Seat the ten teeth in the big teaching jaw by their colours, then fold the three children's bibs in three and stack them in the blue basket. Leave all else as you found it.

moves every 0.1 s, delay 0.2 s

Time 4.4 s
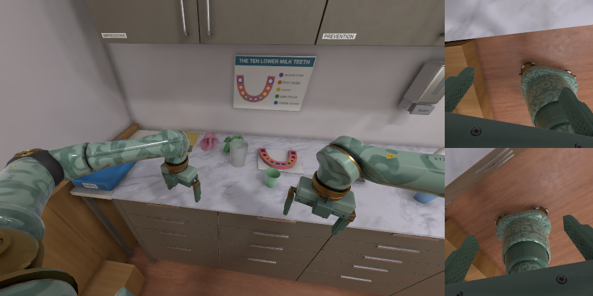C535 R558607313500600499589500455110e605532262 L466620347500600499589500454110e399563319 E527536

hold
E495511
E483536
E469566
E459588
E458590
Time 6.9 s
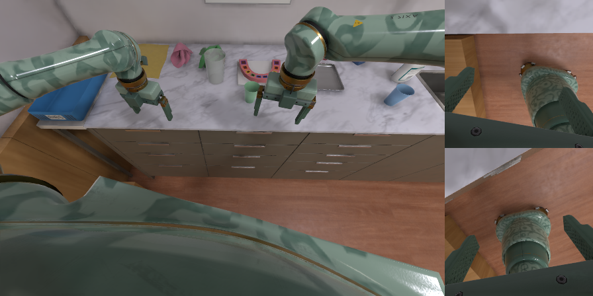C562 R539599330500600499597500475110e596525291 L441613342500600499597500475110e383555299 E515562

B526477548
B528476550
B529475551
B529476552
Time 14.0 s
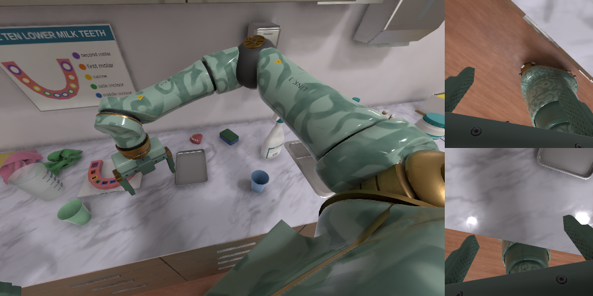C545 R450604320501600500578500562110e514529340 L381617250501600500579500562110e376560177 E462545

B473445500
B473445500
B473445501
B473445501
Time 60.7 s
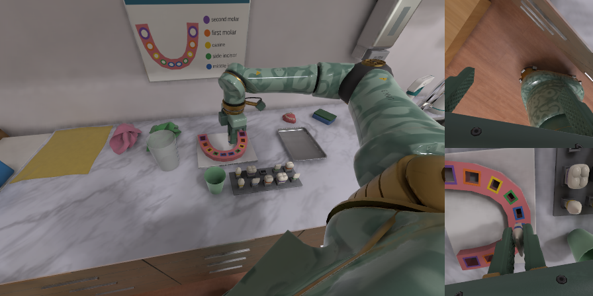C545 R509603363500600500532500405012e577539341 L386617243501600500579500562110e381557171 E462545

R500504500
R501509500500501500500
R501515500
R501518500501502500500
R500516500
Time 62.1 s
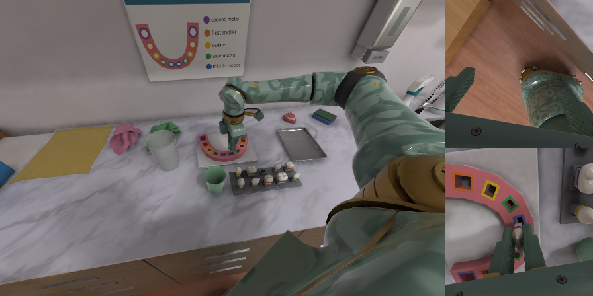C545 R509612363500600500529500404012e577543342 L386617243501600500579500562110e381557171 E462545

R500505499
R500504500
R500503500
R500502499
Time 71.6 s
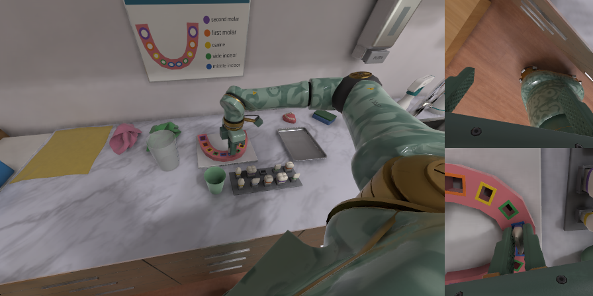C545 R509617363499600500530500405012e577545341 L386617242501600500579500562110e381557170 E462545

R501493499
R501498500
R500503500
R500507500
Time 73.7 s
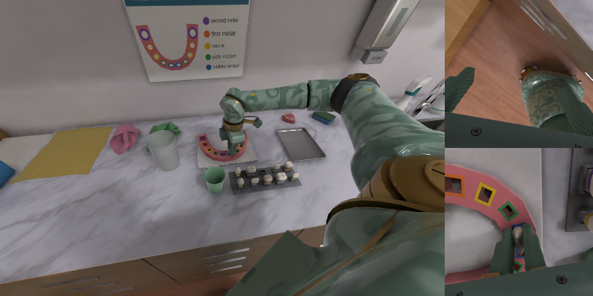C544 R509619364499600501530501405012e576547343 L386617243501600500579499562110e381558171 E462545

R501508499
R501504499
R500502499
R500501499
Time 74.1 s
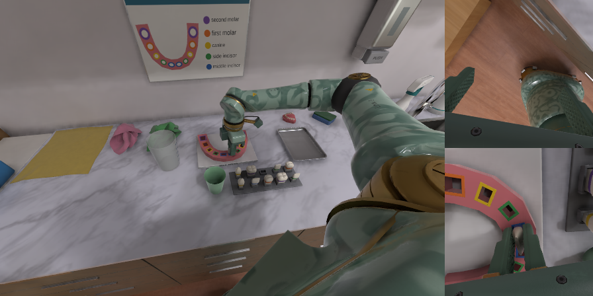C545 R509619364499600500530501405012e576546342 L387617242501600500579500562110e381557171 E462545

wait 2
R500501499500500500509
hold
R500501499500500500509
R500501499500500500509
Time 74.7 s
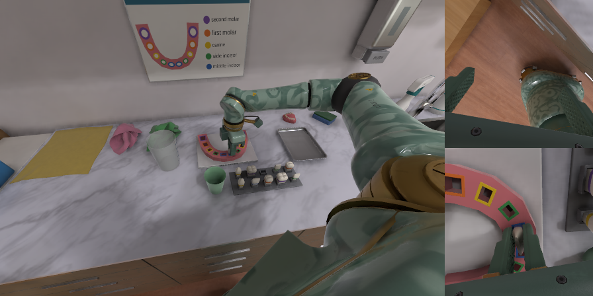C545 R509619363500600500530501405013e576546342 L386617242501600500579500562110e381557170 E462545

R501501499499500500509
R501501499499500500509
R500501500500500500509
hold
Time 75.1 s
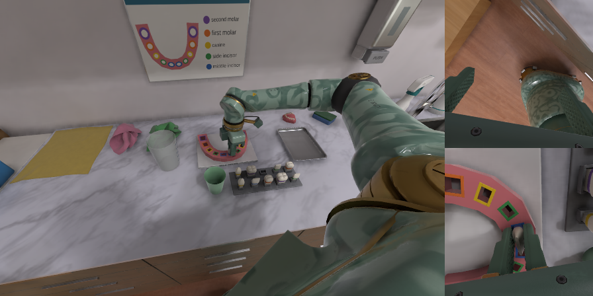C545 R509619363499600500530500405013e576546342 L386617242501600500579500562110e381557170 E462545

hold
R500500500
R500499500
R500498500
R501497500
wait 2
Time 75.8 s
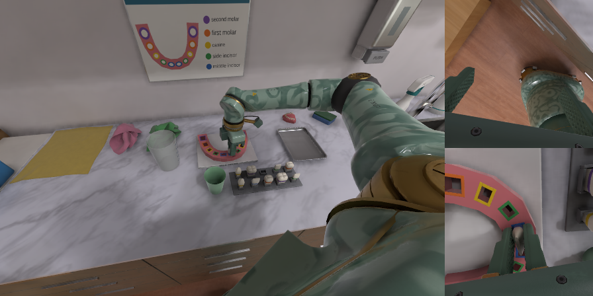C545 R509619363500600500530500405013e576546341 L387617242501600500579500562110e381557170 E462545

hold
R500501499
R500502499
R500502500
R500501500
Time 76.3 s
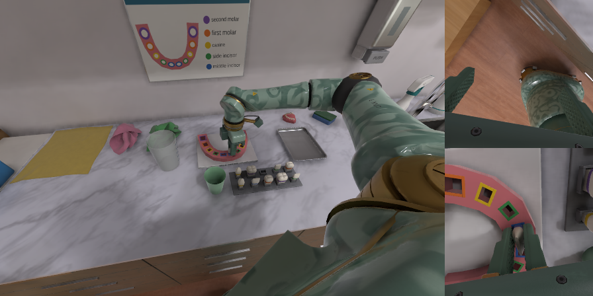C545 R509619363500600500530500405013e576546341 L386617242501600500579500562110e381557170 E462545

R500501500500500500509
hold
hold
hold
hold
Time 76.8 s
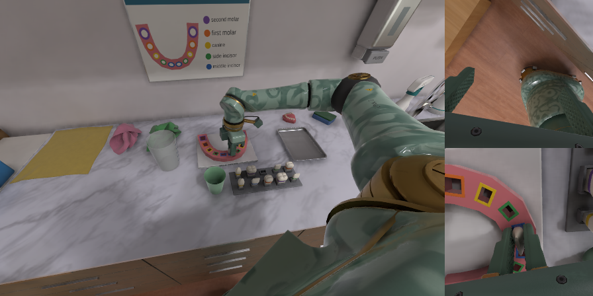C545 R509619363500600500530500404013e576546342 L386617242501600500579500562110e381557171 E462545

hold
hold
hold
R500500499500500500511
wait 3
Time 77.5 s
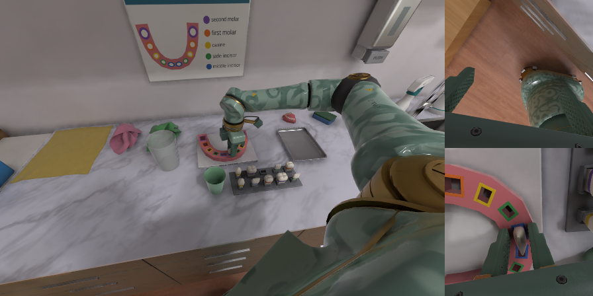C545 R509619363500600500530500404024e576546341 L387617242501600500579500562110e381557170 E462545

hold
hold
hold
hold
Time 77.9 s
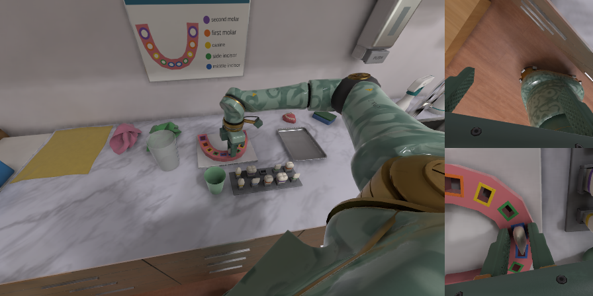C545 R509619363500600500530500404024e576546341 L386617242501600500579500562110e381557170 E462545

hold
R501490500
R501481499
R502472497
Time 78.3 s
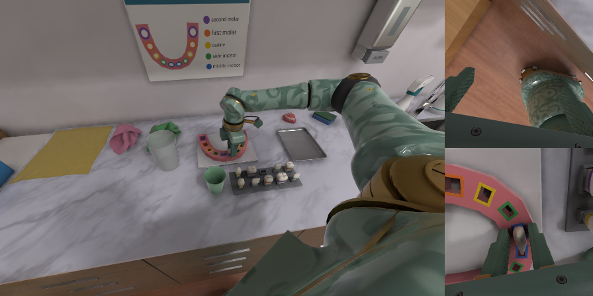C545 R509618363500600500530500405024e577546341 L386617242501600500579500562110e381557170 E462545

R506470493500501500505
R514478484500503500500
R521490474500505499505
R524498470499506499500
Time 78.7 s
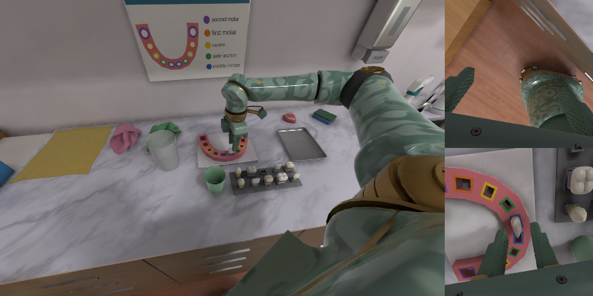C545 R511608361499600501529501404029e579542341 L387617242501600500579500562110e381557170 E462545

R524500470499507500504
R524503471500507500500
R522508473500506500500
R515520481
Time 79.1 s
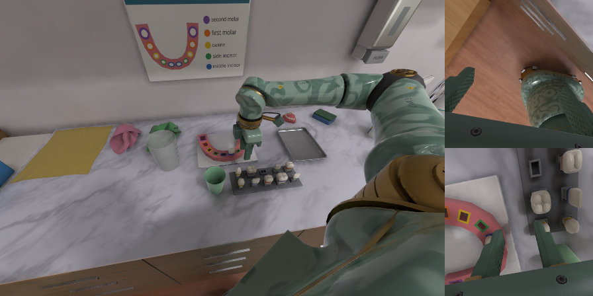C545 R521606349500600501520501402038e590542335 L387617242501600500579500562110e381557170 E462545

R508530490499502500500
R503530497
R501523500
R500512500
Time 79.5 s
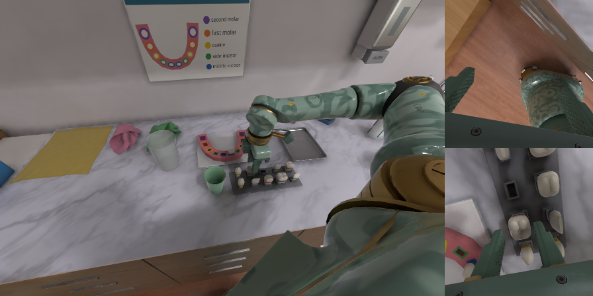C545 R526617342500600500515500401038e596545331 L387617242501600500579500562110e381557170 E462545

Re497497502
hold
hold
hold
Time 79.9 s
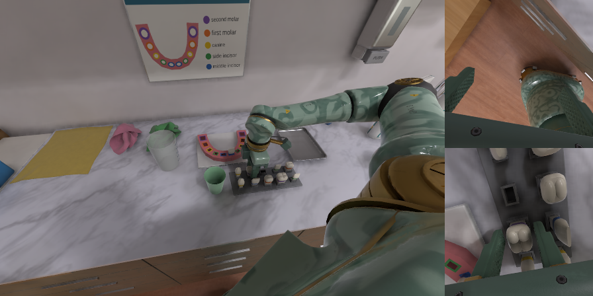C545 R526621342500600500515500401038e595545331 L386617242501600500579500562110e381557170 E462545

R500499499500500500492
hold
R500500500500500500492
hold
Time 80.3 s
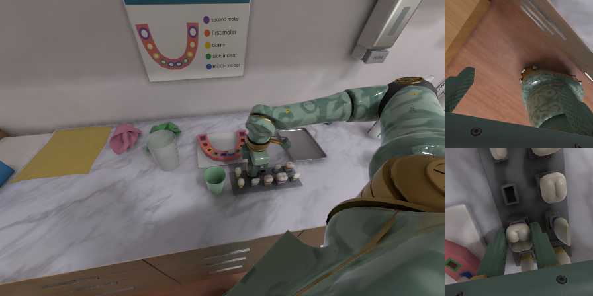C545 R526620342500600500515500401030e595544332 L386617242501600500579500562110e381557170 E462545

R501500500
hold
R500500500500500500492
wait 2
R500490500
R500479500
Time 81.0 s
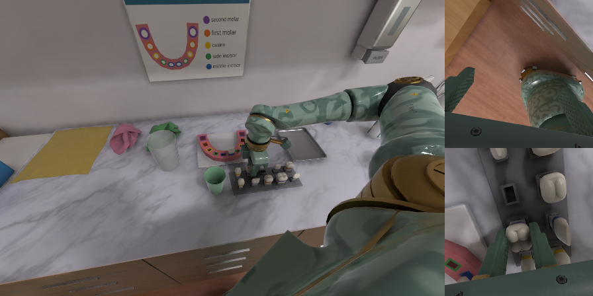C545 R526620342500600500515500401027e595544332 L386617242501600500579500562110e381557170 E462545

R500468499
R501462500500499500500
R500464505500495500500
R499472511500490499500
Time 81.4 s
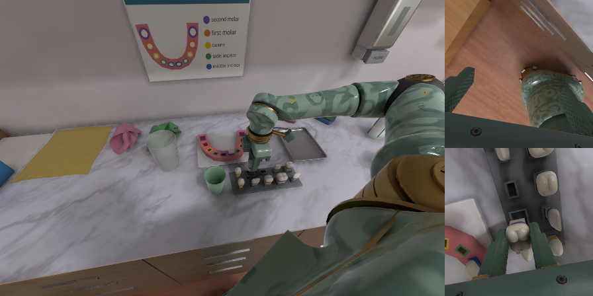C545 R526608342499600500515500401027e597542330 L386617242501600500579500562110e381557170 E462545

R499484516500486499500
R499494520500484500500
R499499521500483500500
R499500521500482500500
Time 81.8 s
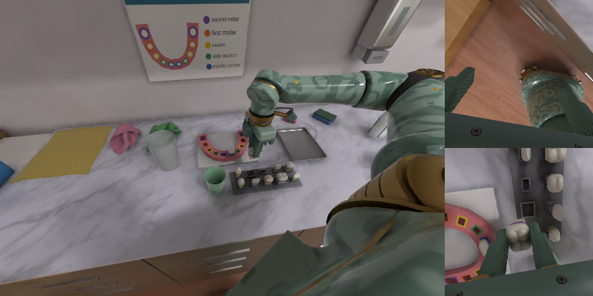C545 R526601348500600500531500405027e597540331 L386617242501600500579500562110e381557170 E462545

R498500521501482500500
R498500521501482500500
R499500521500482500500
R499499521500482500500
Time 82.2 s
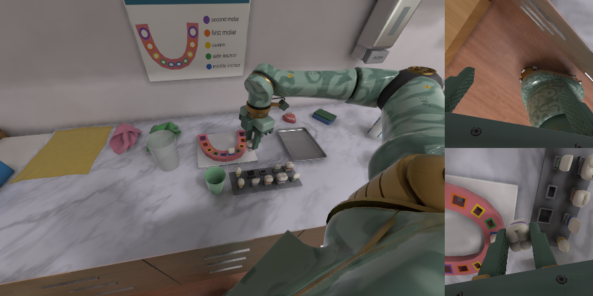C545 R525601358500600500557500418027e593540333 L386617242501600500579500562110e381557170 E462545

R499499521501482500500
R499499521501482500500
R498500520500482500500
R499500520500482500500
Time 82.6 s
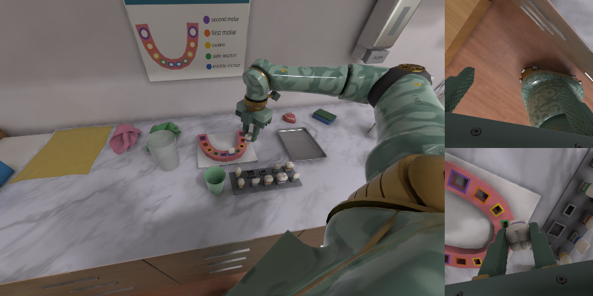C545 R524601367500600500577500436027e590539335 L386617242501600500579500562110e381557170 E462545

R499499521501482500500
R499499521501483500500
R498499521501482499500
R498499521500482499500e487494506
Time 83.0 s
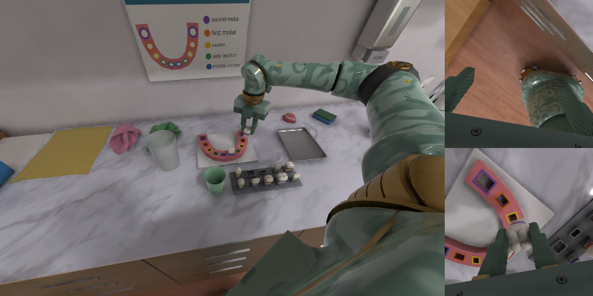C545 R524601376500600500591500459027e585539338 L386617242501600500579500562110e381557170 E462545

R498499521500482500500
R499499521501482500500
R500500520501482500500
R499501520500483500500
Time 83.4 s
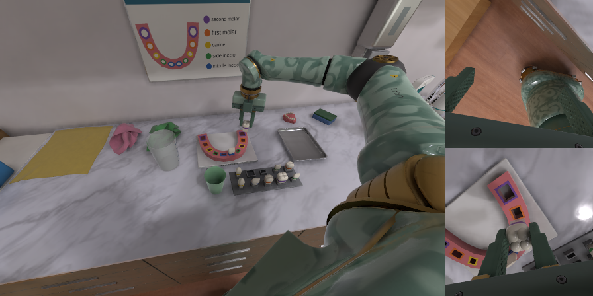C545 R523600385500600500599500484027e579537340 L387617242501600500579500562110e381557170 E462545

R499510518500485500500
R499519514501488500500
R500523508501493500500
R500521502
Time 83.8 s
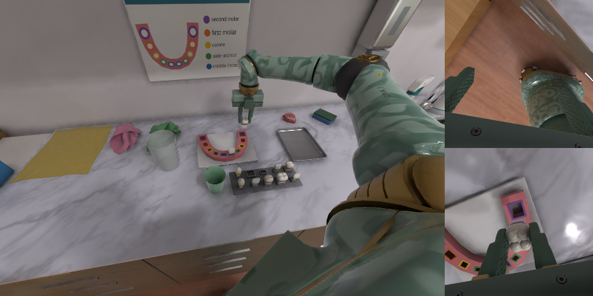C545 R522605393500600500600500507027e574538343 L387617242501600500579500562110e381557170 E462545

R500512499
R500504499
hold
hold
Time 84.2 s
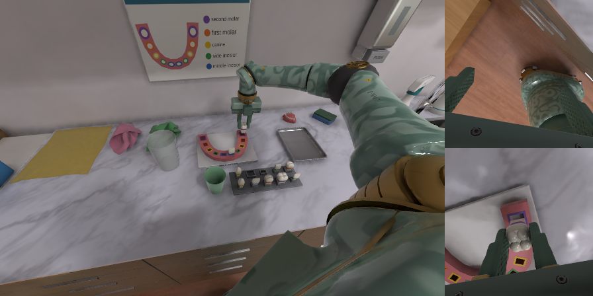C545 R522611394500600500600500509027e572541343 L387617242501600500579500562110e381557170 E462545

R499501499
R498503498500501500500
R499506498
R500507499
R500507500
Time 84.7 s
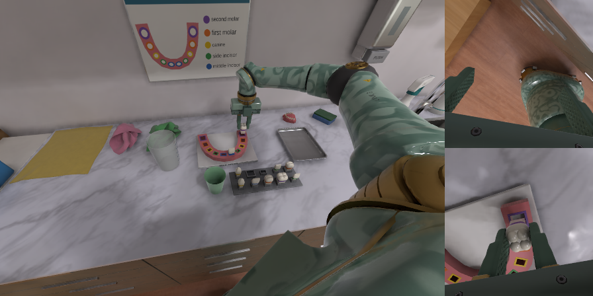C545 R522612393500600500600500508027e572541343 L387617242501600500579500562110e381557170 E462545

R500506500
R500505500
R500504500
R500503499
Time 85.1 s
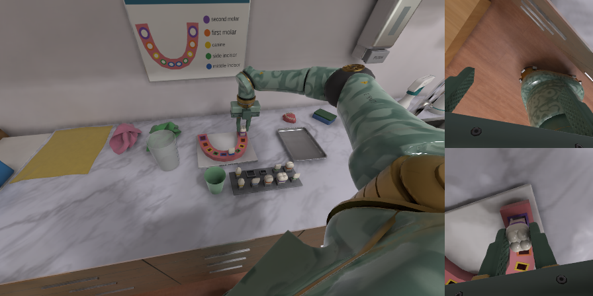C545 R522615393500600500600500508027e572542343 L387617242501600500579500562110e381557170 E462545

hold
hold
hold
hold
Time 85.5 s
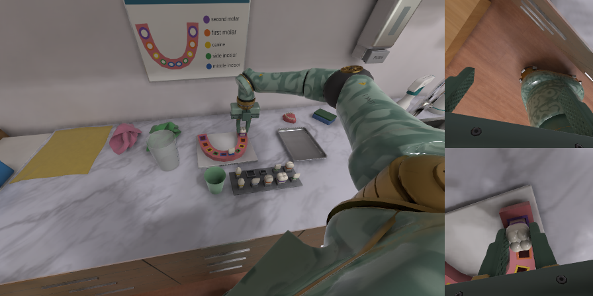C545 R522616393500600500600500508027e571543343 L387617242501600500579500562110e381557170 E462545

R500502499
R500505500
R500507500
R500506500
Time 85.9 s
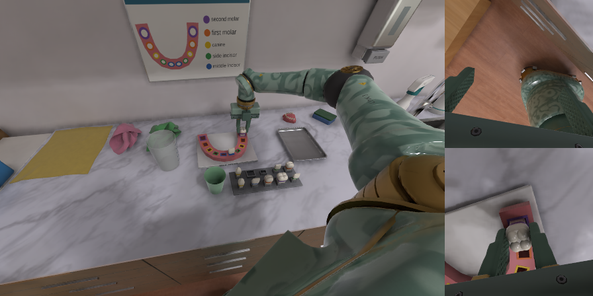C545 R522617393500600500600500508027e571544343 L387617242501600500579500562110e381557170 E462545

R500505500
R500505500
hold
hold
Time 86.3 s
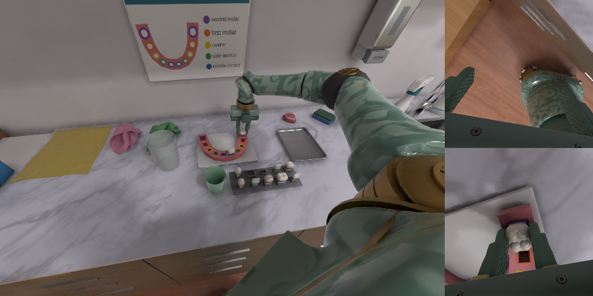C545 R522619394500600500600500508027e570544344 L386617243501600500579500562110e381557171 E462545

hold
hold
R500502500500500500510
R500500500
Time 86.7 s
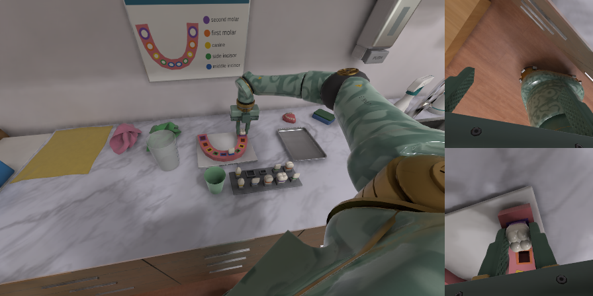C545 R522619394500600500600500508027e570544344 L386617243501600500579500562110e381557171 E462545

hold
R501498499
hold
hold
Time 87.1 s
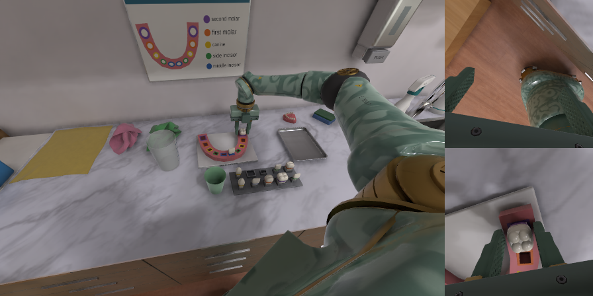C545 R522619393500600500600500508037e571544343 L387617242501600500579500562110e381557170 E462545

hold
R500489500
R501478499500501500500
R503470496500503500500
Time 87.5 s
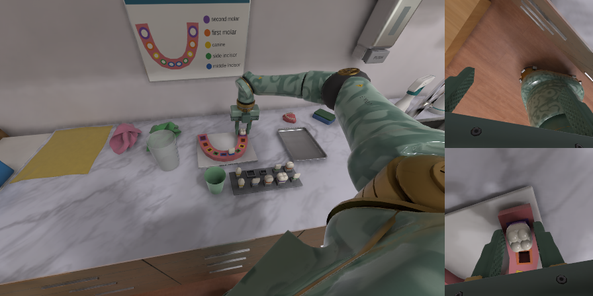C545 R522619393500600500600500508037e571544343 L387617242501600500579500562110e381557170 E462545

R507470492500507500500
R512480486500512500500
R516492482500516500500
R518499480499519500500
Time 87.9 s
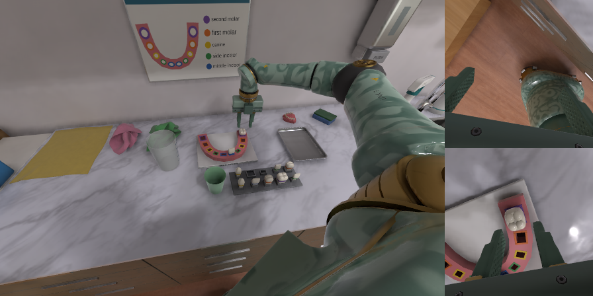C545 R524606390500600501600500497037e577539341 L387617242501600500579500562110e381557170 E462545

R518500480500519500500
R517500479500519500500
R517500480499518500500
R518500480499518500500
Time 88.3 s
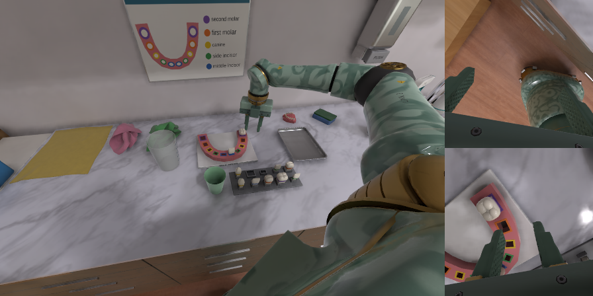C545 R532606382500600501595500470037e588540336 L387617242501600500579500562110e381557170 E462545

R518500480500519500497
R518500479500519500497
R518500480499518500500
R517500480499518500500
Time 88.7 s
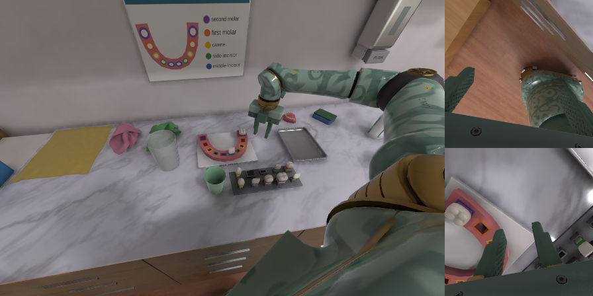C545 R539606373500600501583500445034e597541330 L387617242501600500579500562110e381557170 E462545

R517500480500519500500
R517500480500519500500
R518500480500519500500
R518500480500518501500
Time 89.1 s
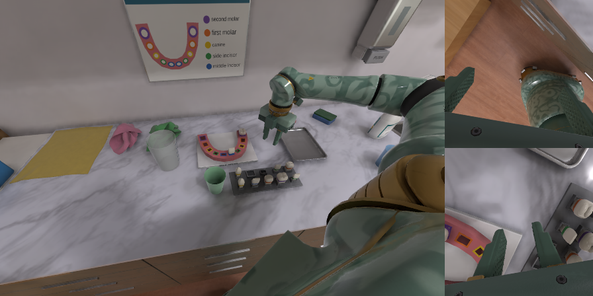C545 R547606365500600500565500424034e605541323 L387617242501600500579500562110e381557170 E462545

R518499479500518501500
R518499479499519500500
R517500480499519500500
R517501480500518500500e515504478
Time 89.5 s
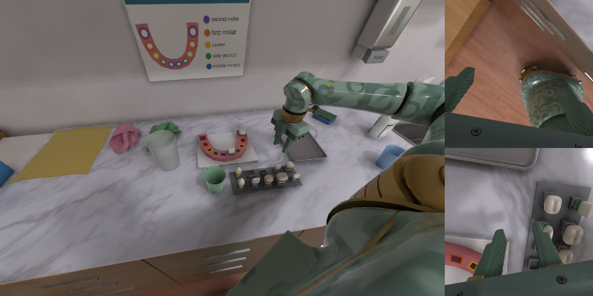C545 R554606356500600500542501409034e613542314 L386617242501600500579500562110e381557170 E462545

R517503481500517500500e513505478
R513517486499513500500e508504486
R508531491499508500500e503503495
R504533496500504500500
